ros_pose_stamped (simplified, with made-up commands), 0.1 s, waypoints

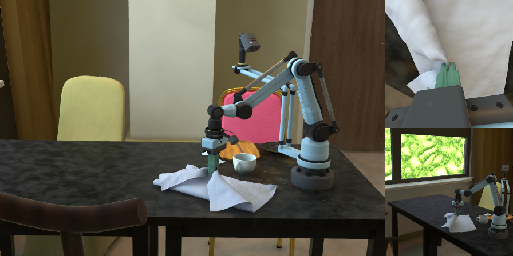R 374 -133 83, 1 1 -100, -93 -37 -1, 2. Camera 1416 1206 717, -56 -79 -27, -82 57 2
pose: {position: {x: 0.3741, y: -0.1326, z: 0.0833}, orientation: {x: -0.829, y: 0.560, z: -0.002, w: 0.005}}
gripper: {position: 0.0019}

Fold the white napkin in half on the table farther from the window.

pose: {position: {x: 0.3728, y: -0.1332, z: 0.0823}, orientation: {x: -0.829, y: 0.560, z: 0.001, w: 0.002}}
gripper: {position: 0.0030}
